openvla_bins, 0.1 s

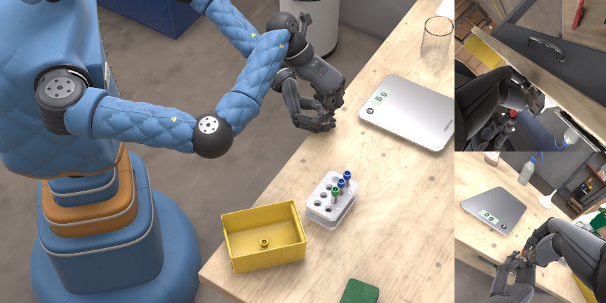R 232 -116 1753, 10 61 79, 80 42 -43, 0, tips 17 40 122, 24 54 123, 6 55 124, -14 43 57. L 248 -79 1803, 95 23 -23, 29 -92 28, 0, tips 27 -50 119, 25 -61 123, 6 -32 82, -13 -48 117. Camera 1409, -7 -62 -78

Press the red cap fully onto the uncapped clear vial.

128 128 128 128 128 128 0 128 128 128 128 128 128 128 128 128 128 128 128 128 128 128 128 128 128 1 128 128 128 128 128 128 128 128 128 128 128 128
